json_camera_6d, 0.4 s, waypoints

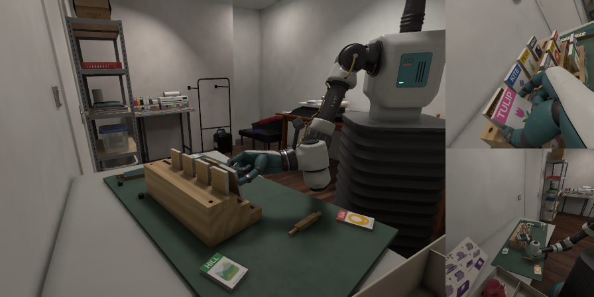R 26 70 592, -74 49 -47, -64 -27 72, 33, tips 15 14 124, 15 80 125, 6 45 63, -10 43 56, -22 42 51. Base. Camera 387, -4 -96 -29
{"arm": {"position": [0.026, 0.070, 0.592], "rotation": [-0.222, -0.827, -0.516, -0.640, -0.275, 0.717], "gripper": 0.033, "thumb": [0.015, 0.014, 0.124], "index": [0.015, 0.080, 0.125], "middle": [0.006, 0.045, 0.063], "ring": [-0.010, 0.043, 0.056], "little": [-0.022, 0.042, 0.051]}, "base": [0.000, 0.000, 0.000]}

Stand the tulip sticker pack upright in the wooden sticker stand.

{"arm": {"position": [0.026, 0.074, 0.594], "rotation": [-0.223, -0.827, -0.515, -0.642, -0.274, 0.717], "gripper": 0.018, "thumb": [0.016, 0.028, 0.122], "index": [0.016, 0.066, 0.124], "middle": [0.006, 0.045, 0.063], "ring": [-0.010, 0.042, 0.056], "little": [-0.022, 0.041, 0.051]}, "base": [0.000, 0.000, 0.000]}
